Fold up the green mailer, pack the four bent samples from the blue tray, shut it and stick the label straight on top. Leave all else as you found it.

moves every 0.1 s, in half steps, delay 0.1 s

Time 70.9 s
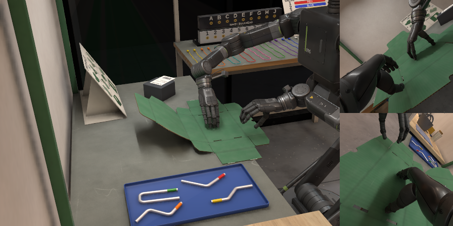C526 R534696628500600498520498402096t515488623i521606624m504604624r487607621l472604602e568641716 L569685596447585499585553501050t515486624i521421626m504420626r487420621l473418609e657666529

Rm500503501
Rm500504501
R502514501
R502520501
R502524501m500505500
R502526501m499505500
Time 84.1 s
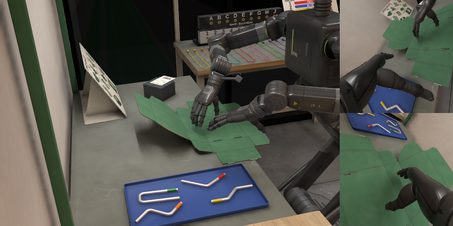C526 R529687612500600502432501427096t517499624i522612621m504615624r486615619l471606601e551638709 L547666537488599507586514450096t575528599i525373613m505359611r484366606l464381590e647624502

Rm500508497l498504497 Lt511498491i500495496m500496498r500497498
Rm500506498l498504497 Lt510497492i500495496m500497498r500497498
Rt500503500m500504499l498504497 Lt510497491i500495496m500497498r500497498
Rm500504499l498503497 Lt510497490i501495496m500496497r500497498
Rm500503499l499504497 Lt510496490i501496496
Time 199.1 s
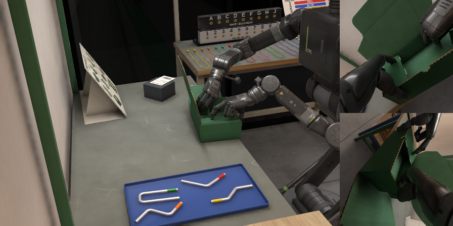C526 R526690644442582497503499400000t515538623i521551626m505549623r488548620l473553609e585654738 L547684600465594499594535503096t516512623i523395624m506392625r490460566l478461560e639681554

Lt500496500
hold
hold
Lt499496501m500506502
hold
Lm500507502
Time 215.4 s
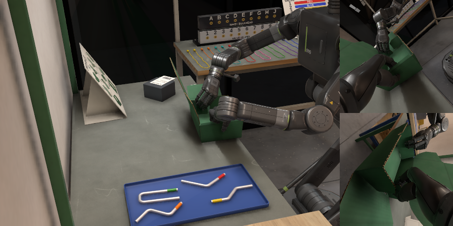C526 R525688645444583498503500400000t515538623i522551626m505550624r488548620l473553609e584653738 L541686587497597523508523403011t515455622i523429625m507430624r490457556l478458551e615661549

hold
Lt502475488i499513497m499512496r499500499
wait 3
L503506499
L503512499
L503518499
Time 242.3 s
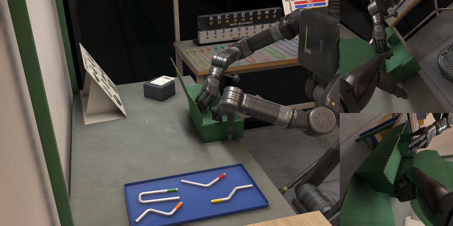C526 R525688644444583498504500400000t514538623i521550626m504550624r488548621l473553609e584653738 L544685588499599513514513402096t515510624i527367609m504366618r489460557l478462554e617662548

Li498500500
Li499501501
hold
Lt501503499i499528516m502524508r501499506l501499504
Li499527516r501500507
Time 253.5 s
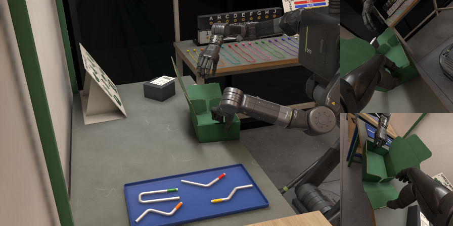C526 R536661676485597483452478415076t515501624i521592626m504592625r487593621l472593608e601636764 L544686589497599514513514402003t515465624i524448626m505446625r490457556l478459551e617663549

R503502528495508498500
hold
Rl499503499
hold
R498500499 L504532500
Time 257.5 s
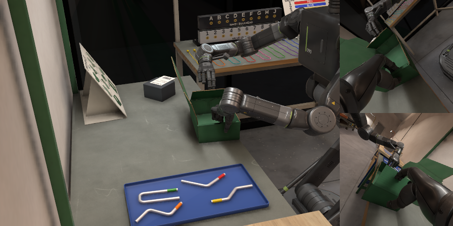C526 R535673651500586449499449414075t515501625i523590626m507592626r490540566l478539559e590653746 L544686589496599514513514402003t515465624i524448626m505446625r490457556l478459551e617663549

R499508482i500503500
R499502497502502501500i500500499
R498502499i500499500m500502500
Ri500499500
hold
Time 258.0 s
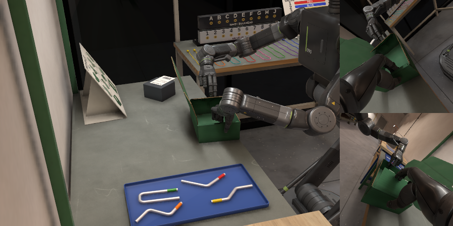C526 R536675647499589455499455411077t515501625i524593625m507591625r490540566l478539559e588653743 L544686589496599514513514402003t515465624i524448626m505446625r490457556l478459551e617663549

R497504492505496498500t500505500i500494500m499494500
R496510485512490499500t500510500i500488500m500488500
R496516480518488499500t500511500i500488500m500488500e469486472
R496518480518490499500t500510500i500488500m500488500e471484476
R496518485518494499500t500509500i500495500m500495500
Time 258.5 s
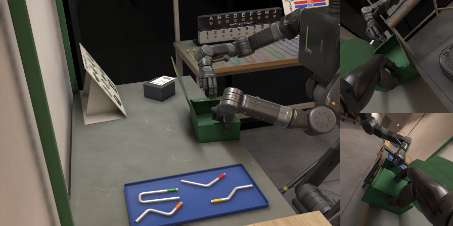C526 R536676645501592460504460408059t515509625i524582626m507583625r490540566l478539559e584652740 L544686589496599514513514402003t515465624i524448626m505446625r490457556l478459551e617663549

R498518490515498500500t500498500i500496500m500495500
R499518493515500500500t500504499i499497499m500497499
R498520495515500500500t501518498i499491499m499491498r500500498l501500498
R497518497515500500500t502531494i499486497m499486496r500500497
R498518499513500501500t502531493i499487497l501500497
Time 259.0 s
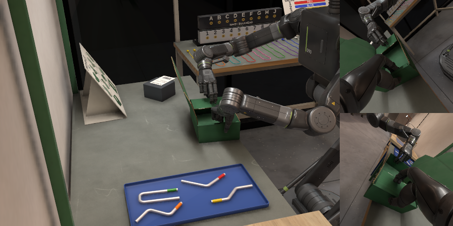C526 R536680644502596473506473404047t515513624i523574625m506576625r490540565l479539559e580649737 L544686589496599514513514402003t515465624i524448626m505446625r490457556l478459551e617663549

R499518497511500501500t501526494i499488498m500491498r500500497
R500518496509500500500t501515497i500496500m500498501r500500497l501500498
R499522497509498500500t500507500i500499501m500501502r500500497l500500498
R499528506509498500500t500502501i500502501m500504502r500500497l500500498
R498528514511500501500t499499501i500503501m500505502l500500498
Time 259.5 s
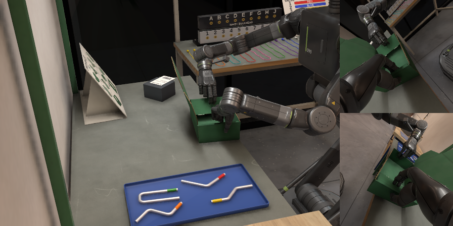C526 R535683646501599483506483402026t516524623i523565624m506566623r490540561l479539555e579647736 L544686589496599514513514402003t515465624i524448626m505447624r490457556l478459551e617663549

R496522523511500501500t500496501i500503501r500501498l500501498
R497514521509500500500i500502500m500503500l500501499
Rt500495500i500507500m501505501r500500507l500499507
R498504505i501507500m501505501
Rm501504501
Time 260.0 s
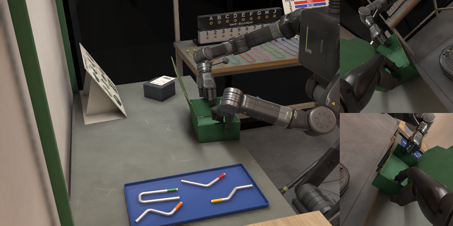C526 R535687650501599489507489401038t515521624i523573625m506573625r491541560l479540554e579647737 L544686589496599514513515402003t515465623i524448626m505446625r490457556l478459551e617663549

Ri500502500
R498500499
Ri500499500
R499500502m499498500
Ri500498500m499497500
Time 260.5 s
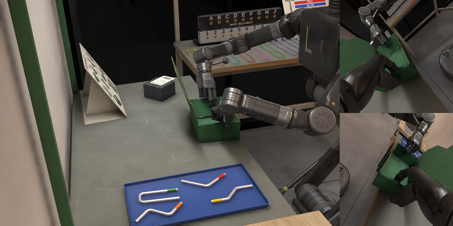C526 R535687650501599490507490401045t515519624i524578625m507578626r490540566l479539560e579647737 L544686589496599514513515402003t515465623i524448626m505446625r490457556l478459551e617663549

hold
Ri500497500m500496500
Ri500496499m500496499
Ri500496500m500495499
hold
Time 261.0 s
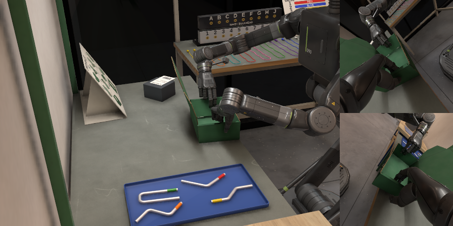C526 R535687650501599490507490401044t515518624i524577625m506578626r490540566l479539560e579647737 L544686589496599514513515402003t515465623i524448626m505446625r490457556l478459551e617663549

hold
Ri499497500m500496499
hold
R497500501502498501500t500504500i500499499m500498499
R497500497505496502500i500499500m500499500
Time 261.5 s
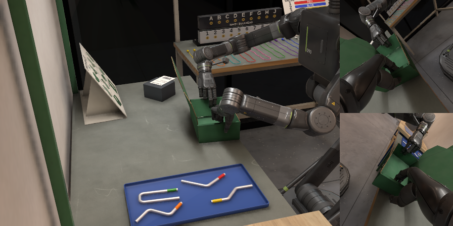C526 R535687650501599490507490401043t515518624i523576626m506576626r490540566l479539560e579647737 L544686589496599514513515402003t515465623i524448626m505446625r490457556l478459551e617663549

R497498492510494502500i500499500
R496498489511494501500t500503500i500499500m500499500
R496500489511494501500i500500499
R498500490511494501500t500503501i500500499
R498500490508494502500i500500501
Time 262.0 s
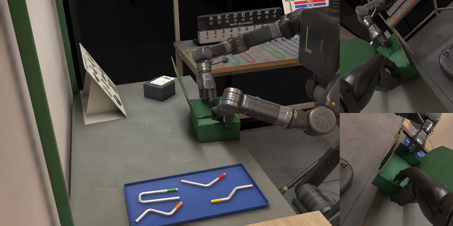C526 R535686649500600496511496401038t515523624i524576625m506576625r490540566l479539560e577645733 L544686589496599514513515402003t515465623i524448626m505446625r490457556l478459551e617663549

R498500495t500503500i500501501
Rt499505500
Rt499505500
Rt500504500
Rt500504500
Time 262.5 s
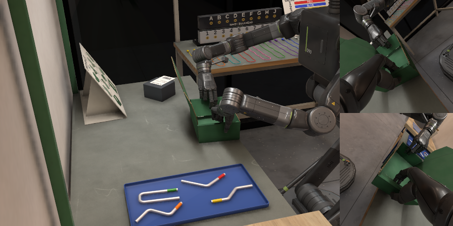C526 R535686648500600500514500401033t515529625i524577626m506576625r490540566l479539560e575644731 L544686589496599514513515402003t515465623i524448626m505446625r490457556l478459551e617663549

Rt501506498i500495499m500496499l500500499
Rt501507498r500500499l500501498
Rt501508497i499494499m500494499r500500498
Rt501509497r500500497l501501498
Rt501510497i499495500m500495499l500500498
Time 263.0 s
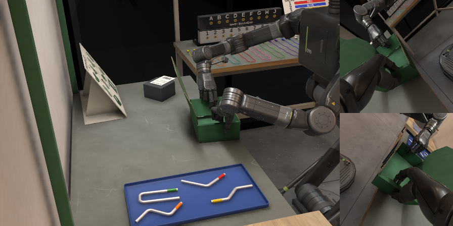C526 R535686648500600500514500401029t515531624i524575625m506574625r490541565l478540558e575645732 L544686589496599514513515402003t515465623i524448626m505446625r490457556l478459551e617663549

Rt501511497r499501498l500500498
Rt501512497m500496499r499501498l500500498
Rt501513496i500495499m500495499
Rt501514496i500494499
Rt501515495i500493498m500494498r500500499
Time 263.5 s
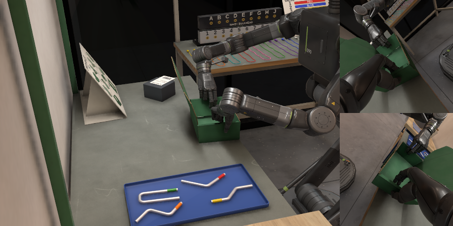C526 R535686648500600500514500401024t515533624i523572625m506571625r490541561l478540555e575645732 L544686589496599514513514402003t515465623i524448626m505446624r490457556l478459551e617663549

R499500497496500498500t501516495l500501499
R499500497486500498500t501518494i499494499m499494498r500500498
R498500499477500496500t501519494
R498500499473500496500t502519493i499494499m500495499r500501499l501500499
R498498499473500496500t502520493i500493499m500494499r500501499
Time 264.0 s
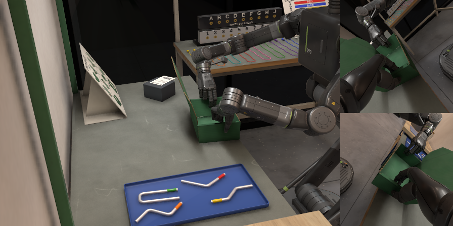C526 R535686649501600492513492401018t515535623i523569625m506568624r490541559l478541554e577646734 L544686589496599514513514402003t515465623i524448626m505446624r490457556l478459551e617663549

R499500497473500496500t502520492i500493498m500494498
R499500497474500495500t502521492i500493498m500494498l500500499
R500500496472500494500t502521491m500494498r500500499
R500500496471500496500t502522491i499493498m500494498
R500502496471500496500t502522490m500493497
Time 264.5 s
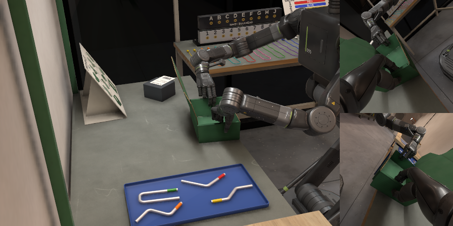C526 R534686650504596471512471405014t515537623i524567624m506566624r490542558l478541553e582651737 L544686589496599514513514402003t515465623i524448626m505446624r490457556l478459551e617663549

R501502494477500496500t502523490i499492498m499492497r500501499l500501499
R500500491486500498500i499491497m499491496
Rt503523490i499489497m499490496r500501499
Rt503524489m500489495r500500499
Rl500500499
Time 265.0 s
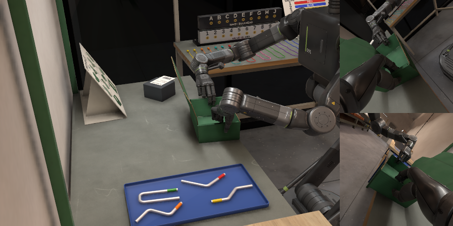C526 R534686650506590458511457410013t515539622i524567625m506567625r490543557l478542552e586656738 L544686589496599514513514402003t515465623i524448626m505447624r490457556l478459551e617663549

R501498489
R502498492
R500496496496498500500
R500496500494498499500
R499496502
R499498506495500498500
R499498506
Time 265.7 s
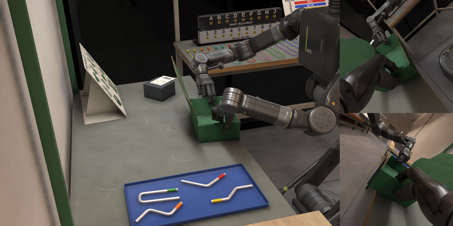C526 R534686650506589456512455411013t515540622i524568625m506567625r490543556l478542551e586656738 L544686588496599514513514402003t515465623i524448626m505446624r490457556l478459551e617663549

R499498506t502521491i498487496m499487495r500501499
R498496504497500501500
hold
Rt502519491i498485495m500486493
hold
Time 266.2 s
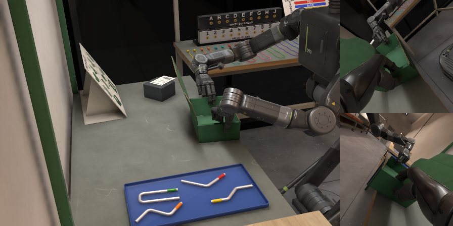C526 R534686651506589454511453412013t515542622i523569625m506569625r490543556l478542551e587656739 L544686588496599514513515402003t515465623i524448626m505446624r490457556l478459551e617663549

hold
R498498499513500501500t502516493i499488496m499488495
R498498495525500503500t501509496i500491497m500491496
R497498492531500503500t500505498i500493498m500494497e473464496
R498502490531500503500t500503499i500495499m500495498
R498502490533500504500t500503500i499497500m500497499
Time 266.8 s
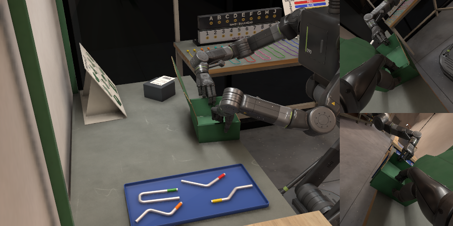C526 R534686650505595468512468406014t515539623i524568624m506567624r490543556l478542551e584653738 L544686589496599514513515402003t515465623i524448626m505446624r490457556l478459551e617663549

R501504489532500506500
R501504489531500505500i500498500m500498500
R500506491531500503500
R500506491530500503500i500499500
R500506491530500503500m500499500
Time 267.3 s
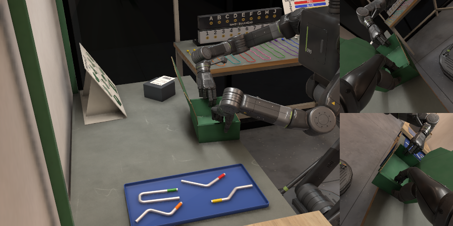C526 R534686650501600494512494401015t515537624i524567625m506566624r490543556l478542551e578646734 L544686589496599514513514402003t515465623i524448626m505446624r490457556l478459551e617663549

R499508493519500502500
Rt500505499
R499506497i500499500m500500501r500500501
Rl501500501
Rt499506498
Rt500513495i500496498m500496498r500499501l501499501
Rt501523490i499490497m499490496
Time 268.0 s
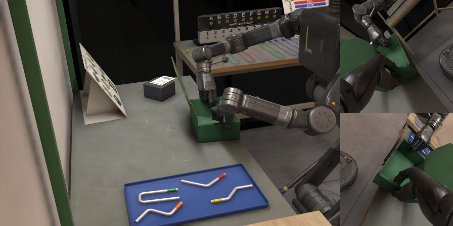C526 R534687649499600505512505401016t515536624i524567625m506567624r490543557l478541552e575643731 L544686589496599514513515402003t515465623i524448626m505446624r490457556l478459551e617663549

R499504497501498498500t502529486i499487496m499488495
Rr499500499l500501499
R499502497m500488495
Rr500501499
hold
R500502500
hold
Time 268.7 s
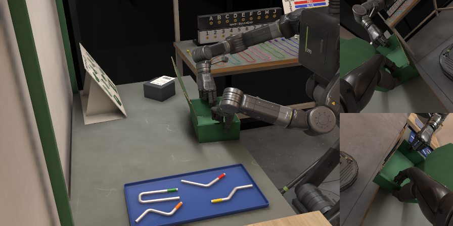C526 R534687649500600505513505401014t515537624i524567624m507567624r490543556l478542551e574643731 L544686589496599514513515402003t515465623i524448626m505446624r490457556l478459551e617663549

hold
R499500502489500499500
R498500504479500497500
R499500506473500496500
R498500505471498496500
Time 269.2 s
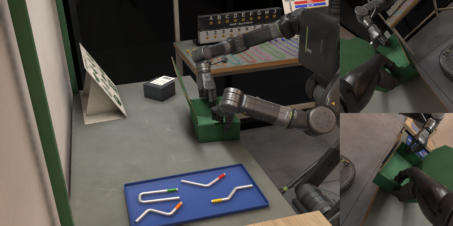C526 R534687650501600496512496401014t515539623i524567625m507567624r490543556l478542551e576645733 L544686589496599514513515402003t515465623i524448626m505446624r490457556l478459551e617663549

R498500505470498497500t502525488i498486496m499487495
R499500506470498497500
R499500506471500496500
R499500506471500496500t502523490i498485495m499486494
R498500504469500495500
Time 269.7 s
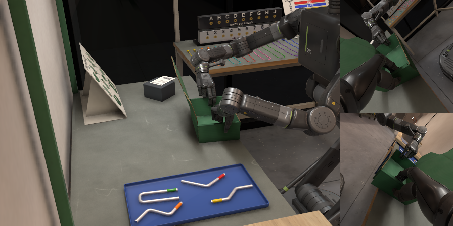C526 R534687651504596472513472405011t515542622i524568625m506567625r490543556l478542551e582651738 L544686589497599514513515402003t515465623i524448626m505446624r490457556l478459551e617663549

R498500504471500496500t502521491m499485494e518520508
R499500502481500498500
hold
hold
Ri498487496m500488494
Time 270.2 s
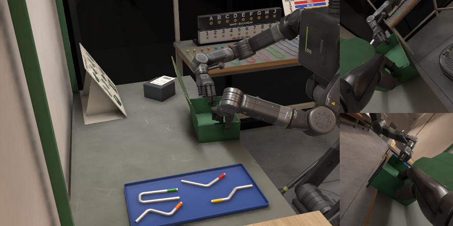C526 R534687651505590458512457410005t514544621i524564624m506564624r490543556l478542551e586655740 L544686589497599514513514402003t515465623i524448626m505446624r490457556l478459551e617663549

hold
R497500497504498500500
R498498495513498500500
R499498493523500502500
R500498491527500504500
R500500491527500504500
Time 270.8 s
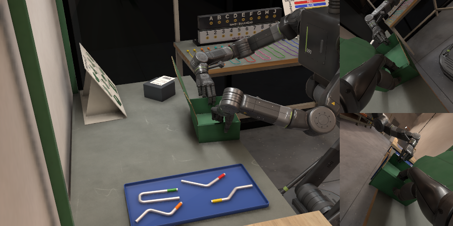C526 R534687651505594465513465407005t515544622i523564624m506563624r490543556l478542551e584652739 L544686589496599514513514402003t515465623i524448626m505446624r490457556l478459551e617663549

R498500490527498504500t503521490m499488494
R500500491523498502500
R499500493
hold
hold
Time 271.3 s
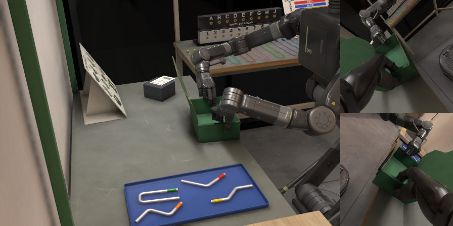C526 R534687651502599483514483402004t515543622i523562624m506562623r490543556l478542551e580648736 L544686589496599514513514402003t515465623i524448626m505446624r490457556l478459551e617663549

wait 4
Rt502521491m500490496
hold
Rt502520492i499490497m500491496
hold
hold
hold
L503524499
L503518499
L504512500
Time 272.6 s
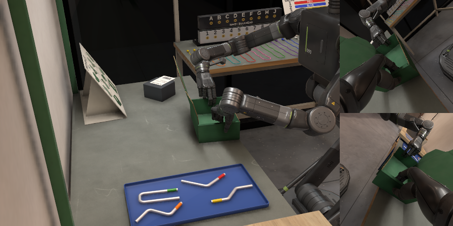C526 R534687651503599484514484402004t515543623i524562624m506562624r490543556l478542551e580648736 L544686589497599514513514402003t515465623i524448626m505446625r490457556l478459551e617663549

R497500497 L504506500501498498500
R491498496500494500500 L510502502501494498500
R486494496500488500500 L517500506500488500500
R483492494500482500500 L523498508500484500500
R485490495500482500500 L523496508500482500500
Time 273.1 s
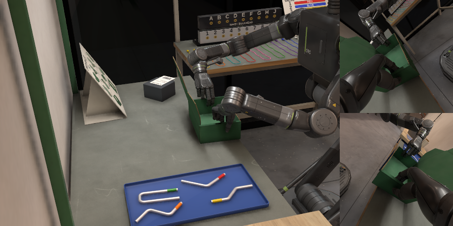C526 R532687650504599484519484403004t515543623i524562624m506562624r490543556l478542551e578648734 L545686589497599513518514403004t515466624i524448626m505447625r490457556l478459551e619664548

R491492496
L507496503
hold
hold
hold
B504500500
